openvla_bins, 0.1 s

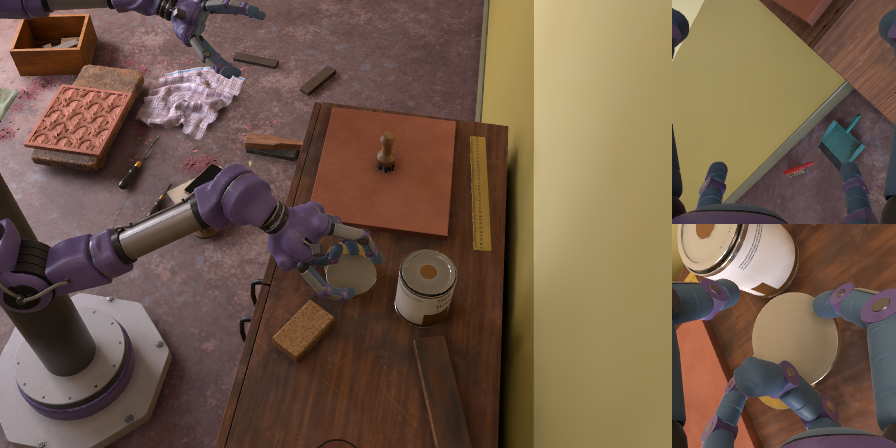R 24 84 1286, 69 50 52, -72 37 59, 19, tips 0 -64 179, 48 0 181, 0 -25 114, -48 1 181. L -228 -446 1681, 91 41 10, -29 79 -54, 195, tips 0 110 179, 110 0 179, 0 -110 179, -110 0 179. Camera 1960, 1 -61 -79

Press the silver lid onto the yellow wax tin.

127 119 137 129 127 126 25 128 128 128 128 128 128 128 128 128 128 128 128 128 128 128 128 128 128 255 128 128 128 128 128 128 128 128 128 128 128 128
